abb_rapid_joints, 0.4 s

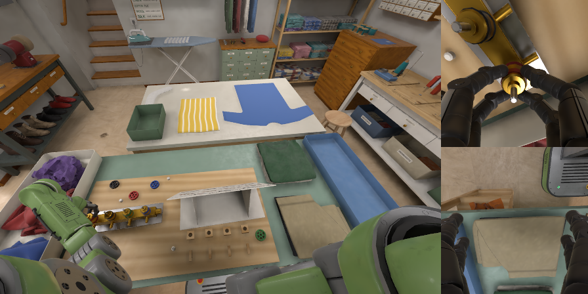R joints 85 -50 86 73 125 141 -50, 106 -495 186, 0 0 -100, 0 100 0, 126, tips 18 -74 147, 18 74 147, -18 74 147, -18 -74 147. L joints 49 18 16 68 135 128 54, 399 562 91, 0 0 -100, -85 53 0, 14, tips 19 14 146, 18 -16 146, -18 -12 146, -18 11 146. Torso joints 827. Base. Camera 110 -6 850, 64 -7 -76, -10 -99 0
T_ROB_R: MoveAbsJ [85.3,-50.0,86.2,73.0,125.5,140.7,-49.8], vmax, fine, tool0;
T_ROB_R: g_MoveTo 126.1;
T_ROB_R: Set_thumb [18.4,-73.8,146.7];
T_ROB_R: Set_index [18.4,73.7,146.7];
T_ROB_R: Set_middle [-18.4,73.7,146.7];
T_ROB_R: Set_ring [-18.4,-73.7,146.7];
T_ROB_L: MoveAbsJ [49.0,18.0,16.3,67.8,134.7,127.7,53.7], vmax, fine, tool0;
T_ROB_L: g_MoveTo 14.1;
T_ROB_L: Set_thumb [18.8,14.5,146.0];
T_ROB_L: Set_index [18.4,-15.6,146.0];
T_ROB_L: Set_middle [-18.4,-12.3,145.5];
T_ROB_L: Set_ring [-18.4,11.4,145.6];
Set_torso [826.8];
Set_base [0.0,0.0,0.0];

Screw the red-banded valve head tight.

T_ROB_R: MoveAbsJ [85.5,-49.9,86.2,72.9,125.6,140.7,-50.0], vmax, fine, tool0;
T_ROB_R: Set_index [18.4,73.6,146.7];
T_ROB_R: Set_middle [-18.4,73.6,146.7];
T_ROB_R: Set_ring [-18.4,-73.6,146.7];
T_ROB_L: MoveAbsJ [49.0,15.2,21.8,64.6,135.3,126.5,-0.2], vmax, fine, tool0;
T_ROB_L: g_MoveTo 0.0;
T_ROB_L: Set_thumb [18.1,5.9,142.4];
T_ROB_L: Set_index [18.4,0.3,140.0];
T_ROB_L: Set_middle [-18.4,1.3,139.8];
T_ROB_L: Set_ring [-18.4,-1.6,139.9];
